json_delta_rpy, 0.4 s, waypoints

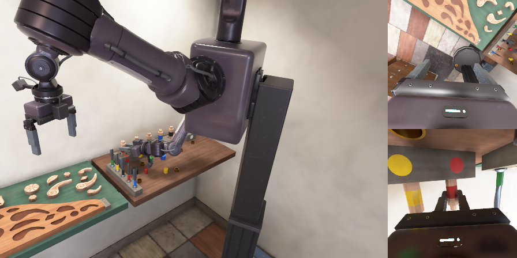R 565 -199 85, 96 -4 -26, 4 100 -1, 25. L 427 308 400, 0 0 -100, 0 -100 0, 110. Base. Camera -122 764 765, 28 -86 -43, -93 -36 9

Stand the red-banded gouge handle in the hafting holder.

{"right": {"position": {"x": 0.2, "y": 0.0, "z": 0.2}, "rotation": {"roll": 0.1, "pitch": 0.0, "yaw": 0.0}, "grip": 0.40}, "left": {"position": {"x": -0.1, "y": 0.1, "z": 0.0}, "rotation": {"roll": 0.0, "pitch": -0.1, "yaw": 0.0}}}
